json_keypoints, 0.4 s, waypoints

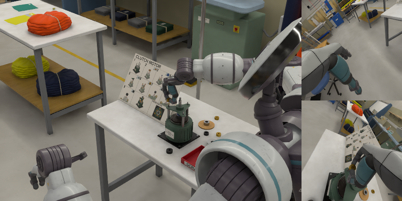R 840 -365 964, -1 0 -100, 94 -35 -1, 8, tips 24 37 133, 27 74 136, 9 56 78. L 635 436 1001, 0 0 -100, -100 0 0, 119, tips 21 13 152, 30 -130 154, 6 -130 154. Base. Camera -319 856 1924, 63 -60 -49, -69 -73 0
{"right": {"points": [841.9, -364.9, 1083.6, 827.3, -360.5, 963.8, 853.3, -370.2, 963.4], "thumb": [24.3, 37.1, 132.5], "index": [26.6, 74.4, 135.6], "middle": [8.8, 56.2, 78.4]}, "left": {"points": [635.3, 435.7, 1120.8, 565.6, 435.7, 1000.9, 704.6, 435.7, 1000.7], "thumb": [21.4, 13.5, 151.9], "index": [29.9, -129.6, 153.6], "middle": [5.8, -130.1, 154.5]}, "base": [0.0, 0.0, 0.000]}

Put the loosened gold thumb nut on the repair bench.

{"right": {"points": [794.8, -394.8, 1127.8, 784.5, -391.5, 1007.9, 802.7, -399.8, 1007.8], "thumb": [25.4, 47.5, 128.4], "index": [28.7, 61.6, 129.2], "middle": [8.8, 56.2, 78.3]}, "left": {"points": [634.9, 436.0, 1121.0, 565.3, 436.0, 1001.0, 704.3, 436.0, 1000.9]}, "base": [-0.1, -0.1, 0.000]}
